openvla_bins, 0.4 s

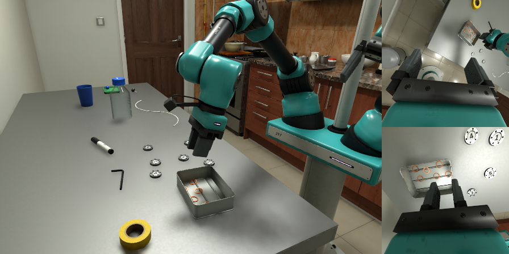R 18 54 638, -29 91 28, -36 -38 85, 28. L 333 -76 453, -54 84 11, -68 -51 53, 94. Camera 407, 1 -92 -39

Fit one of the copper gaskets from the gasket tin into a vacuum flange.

126 162 111 128 128 128 76 128 128 128 128 128 128 255
